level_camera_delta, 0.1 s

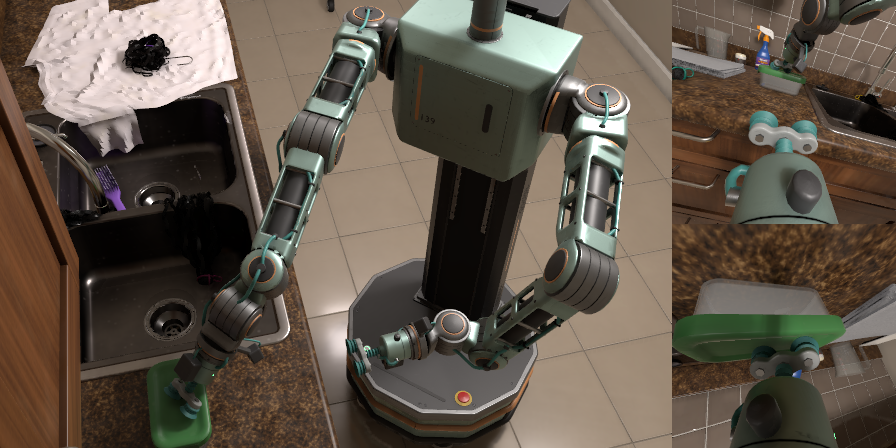R -264 1161 645, -52 72 -46, 66 0 -75, 40. L 26 1195 754, -96 0 -29, -29 0 96, 40. Camera 1386, 0 74 67, 100 0 0

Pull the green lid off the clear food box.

R511504504505499495500 L500500500
